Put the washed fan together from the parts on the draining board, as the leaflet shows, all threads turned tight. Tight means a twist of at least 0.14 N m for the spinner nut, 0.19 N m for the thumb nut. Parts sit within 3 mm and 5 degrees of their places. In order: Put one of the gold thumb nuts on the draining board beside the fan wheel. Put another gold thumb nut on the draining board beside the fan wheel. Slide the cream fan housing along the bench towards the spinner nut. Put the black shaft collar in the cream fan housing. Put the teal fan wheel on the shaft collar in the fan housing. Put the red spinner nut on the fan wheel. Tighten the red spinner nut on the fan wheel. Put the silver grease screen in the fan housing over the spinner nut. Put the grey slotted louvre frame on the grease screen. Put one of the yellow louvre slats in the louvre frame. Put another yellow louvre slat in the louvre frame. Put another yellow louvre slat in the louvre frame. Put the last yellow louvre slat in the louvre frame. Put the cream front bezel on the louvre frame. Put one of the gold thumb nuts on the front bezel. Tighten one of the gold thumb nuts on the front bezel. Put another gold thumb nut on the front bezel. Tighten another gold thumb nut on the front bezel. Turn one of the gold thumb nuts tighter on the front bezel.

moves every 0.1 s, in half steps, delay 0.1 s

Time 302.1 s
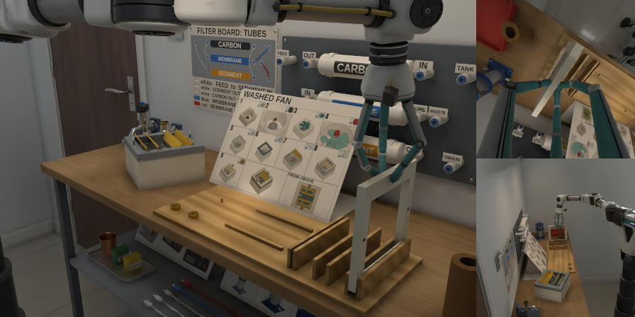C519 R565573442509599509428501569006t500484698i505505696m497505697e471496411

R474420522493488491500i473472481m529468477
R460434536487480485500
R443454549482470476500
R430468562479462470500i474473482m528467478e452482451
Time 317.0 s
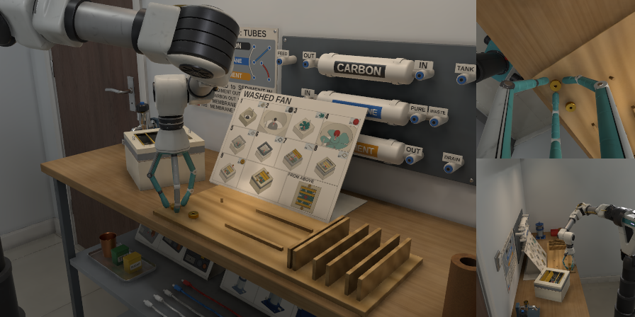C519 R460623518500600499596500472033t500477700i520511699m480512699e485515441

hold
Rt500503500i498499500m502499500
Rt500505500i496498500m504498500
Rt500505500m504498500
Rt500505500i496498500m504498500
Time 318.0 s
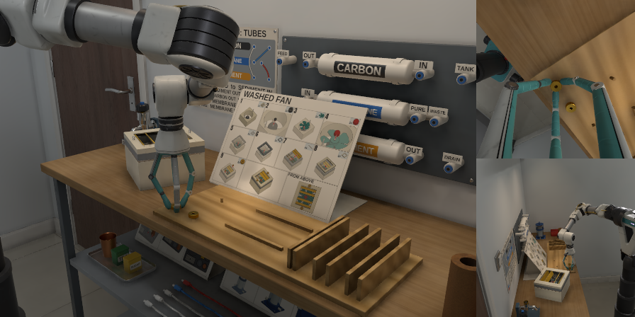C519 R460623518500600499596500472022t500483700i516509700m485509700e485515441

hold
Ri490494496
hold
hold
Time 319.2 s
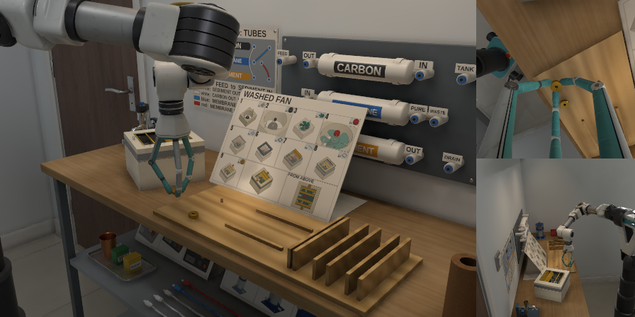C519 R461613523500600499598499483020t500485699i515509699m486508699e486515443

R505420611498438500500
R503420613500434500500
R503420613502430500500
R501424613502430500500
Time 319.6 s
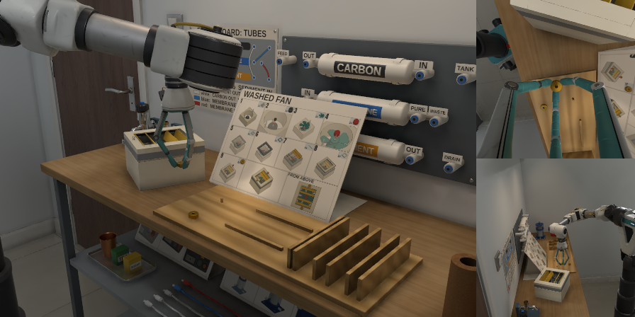C519 R462600541500600499599500517020t500485699i515509699m486508699e487525457

R501428617502428498500
R500436621504428498500
R500446625504428498500
R498458626502430498500m510496497
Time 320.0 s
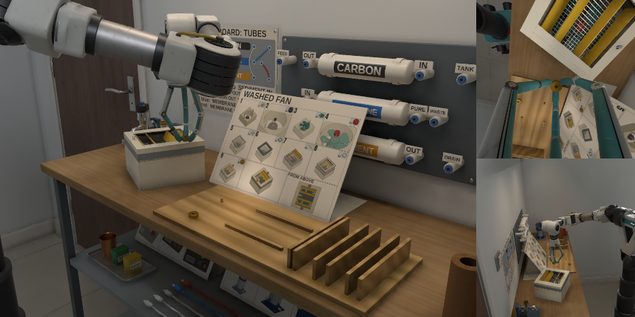C519 R463588561500600500583500555020t500485699i515509699m486508699e486529477

R495472630500430498500
R491486632500430498500e470484620
R488504619500436498500e472474606
R488516599500446498500
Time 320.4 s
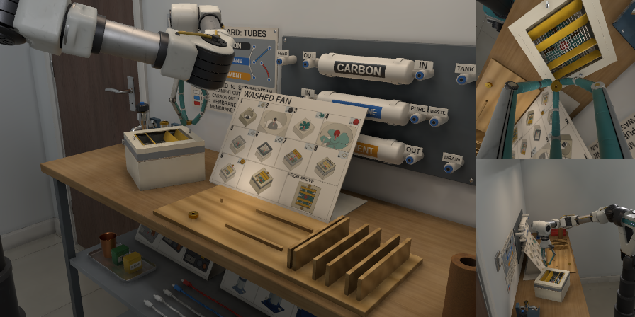C519 R463583583500600500554500584020t500485699i515508699m486509699e482529498

R491528567500464498500
R494532540500478498500
R496528518
R498518504
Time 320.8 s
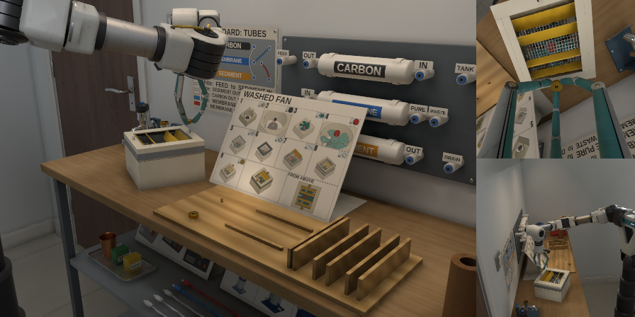C519 R462588597500600499532501595020t500485699i515508699m486509699e477527510

hold
R496502498502500500500
hold
hold
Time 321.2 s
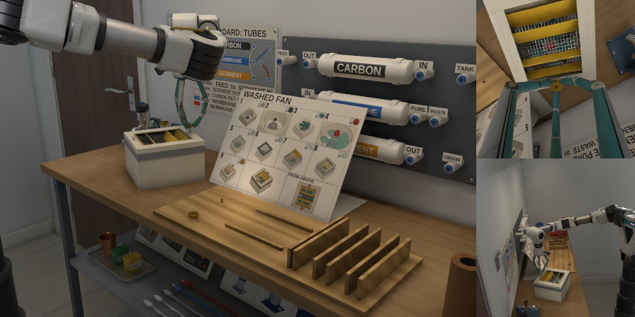C519 R462590598501600499530500595020t500485699i515508699m486509699e477528511

R498496500
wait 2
R498498498
R498500498
R500502498
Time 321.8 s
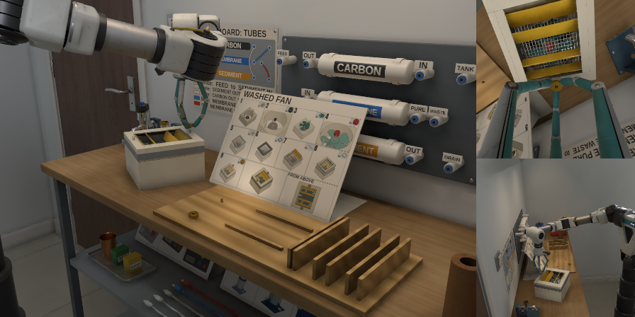C519 R462590598500600500530500595020t500485699i515508699m486509699e477528510

R500502498
hold
hold
hold
R496498498
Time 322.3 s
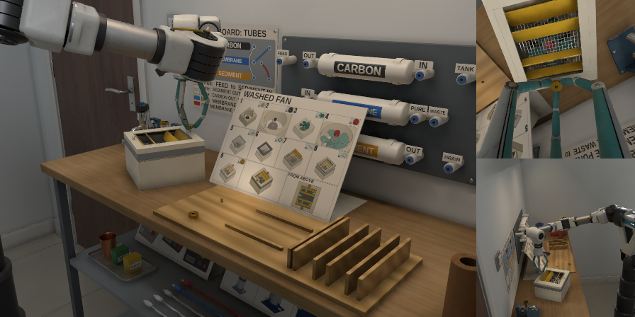C519 R462591598500600500530500595020t500485699i515508699m486509699e477528510

R496500498
R496504498
R496506498t500506498i489495496m509494497
R496508498
R496508498
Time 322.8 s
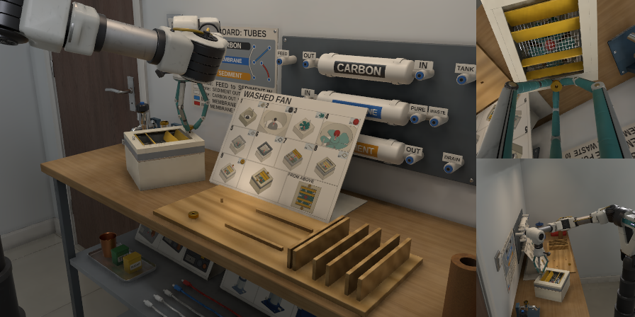C519 R462592597500600500530500595020t500485699i515509699m486509699e477528510

R496508498
hold
R498502498
hold
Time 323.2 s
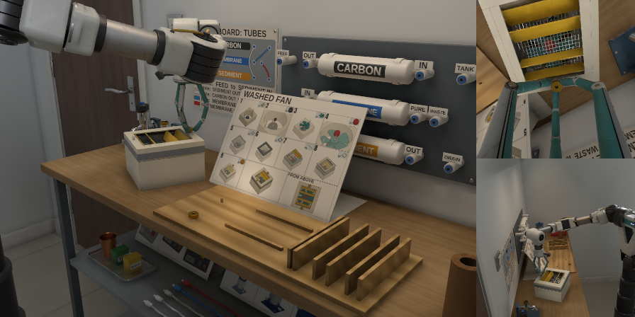C519 R462594598500600500530500595020t500485699i515509699m486509699e477529510

hold
R498500498500512500500t500508498i487491495m513494495
R496500498500530500500i486490495m514494495
R496500500500566500500
R494498499500600500500i486492495
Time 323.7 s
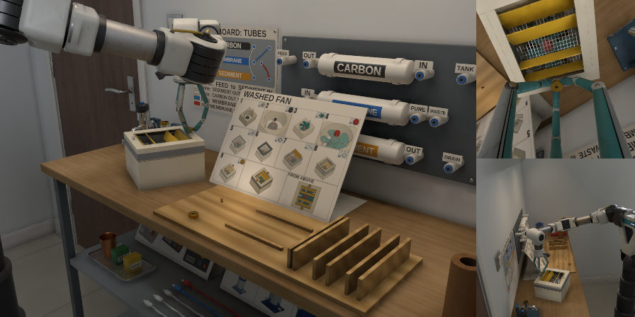C519 R462594597500600500539500592020t500485699i516508699m487510699e477529510

R494498499500626500500i485493495m512492496
R494498501500638500500
R494500501500640500500
R494500501500640500500e489522505
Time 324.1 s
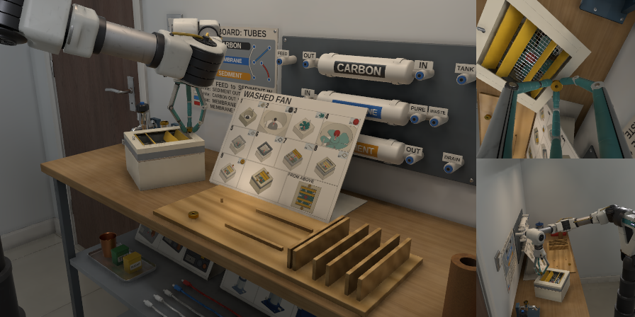C519 R462594597500600500585500553020t500485699i516508699m487509699e476531510

R494500503500640500500i484494494m512492495
R496498504500640498500
R496498504500642498500
R496498504500642498500
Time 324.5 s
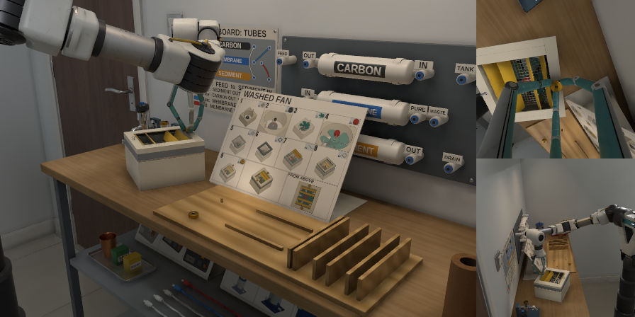C519 R462594598500600499594500466019t500485699i515509699m486508699e474534511

R498498504502642500500e488524503
R498498502502640500500t501508498i486492495
R500498502500640500500
R500498502500640500500e498506502
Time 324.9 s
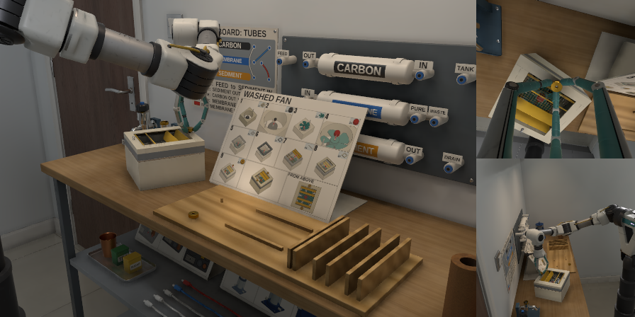C519 R462594598500600500539500408019t500485699i515509699m486509699e473538511

R500498502500640500500
R500498502500640498500
R500498500500642498500e500500498
R500498500500642500500
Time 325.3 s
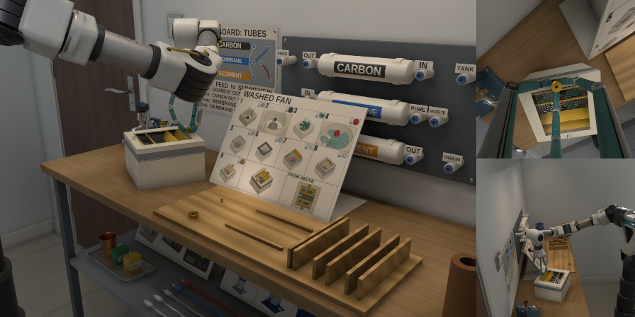C519 R462594599500600500460500408019t500486699i515509699m487509699e472539512

R502498498500642500500e502500496
R500498498500640500500e505496494
R500498498500640500500
R500498498500640500500
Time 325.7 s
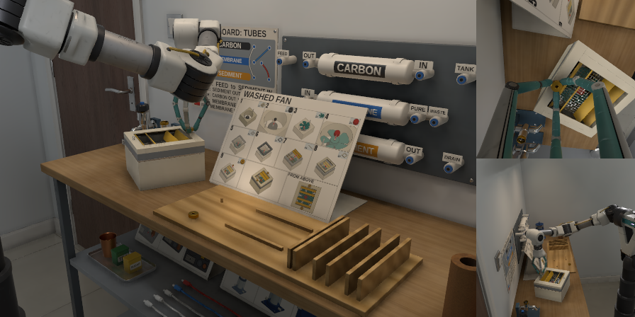C519 R462594598500600500406500467019t500486699i516509699m487509699e472539511

R498498496500642500500e503500494
R498498496500642500500
R498498496500642498500
R496498496500634500500t501508498i484494495
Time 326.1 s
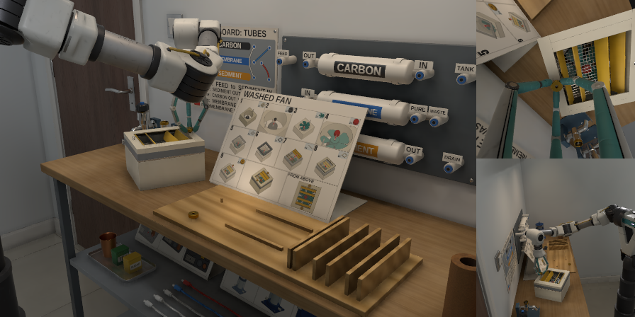C519 R463594598500600500411500546019t500485699i516509699m487509699e472539511

R496498496500596500500t501506498i486495496m510493497
R498498498i488496496m508494497
Rt501505498i488495496
hold
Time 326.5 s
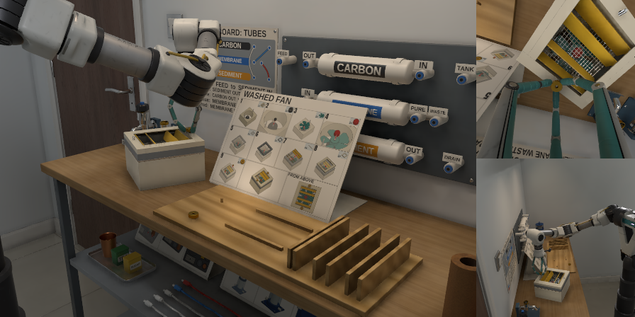C519 R462594598500600500445500584020t500485699i515509699m486509699e471542511

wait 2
R498498498t500503499i494497498m504497499
Rt500500501i499500500m500500501
Rt500499500i501501500m499500500
Rt500498500i501501500m499501500
Rt500497499i501501499m498501499
Rt500497500i502501500m498501500
Rt500493500i506503500m494503500
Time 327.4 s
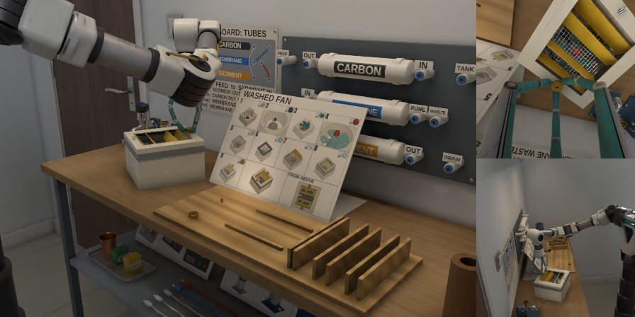C519 R463594598500600500446500584025t500482699i518511699m485510699e471542511

Rt500493501
Ri502501500m495502500
hold
R496496500500498500500
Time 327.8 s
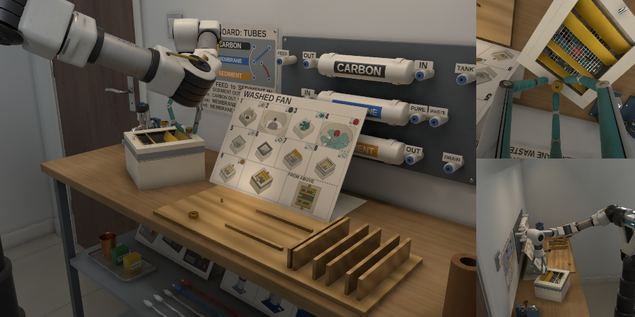C519 R463594598500600500446500584038t500475700i523513699m479513699e471542511

R494494501500492500500i500500501
R492494503500466500500
R494496501500424500500
R496496500500388500500
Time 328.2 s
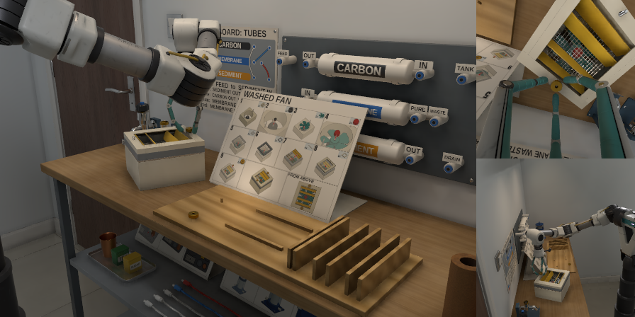C519 R462594598500600500441500581039t500475700i522513700m478513699e471541511

R498496498500368500500
R498496500500362500500
R496496500500360500500
R496498500500360500500
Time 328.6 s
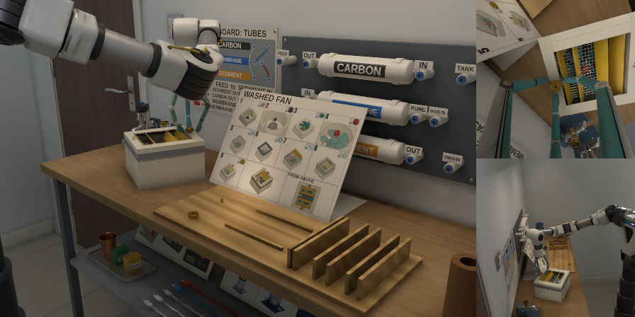C519 R462593598500600500403500524039t500475700i522513700m478513699e473537511

R496498498500360500500
R496498498500360500500
R496498498500360500500
R498496500500358500500
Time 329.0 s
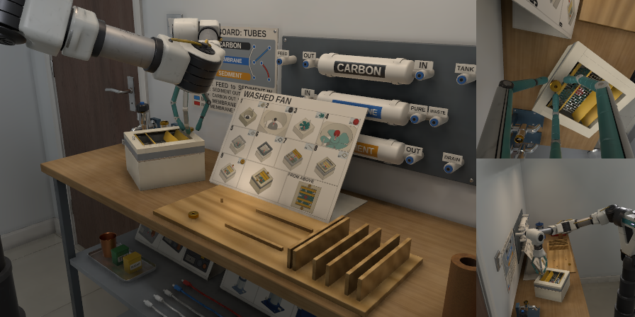C519 R462594598500600500416500446039t500475700i522513700m478513699e475534511

R498498500500358500500
R498496500500358500500
R496496498502360500500
R496496498500360500500
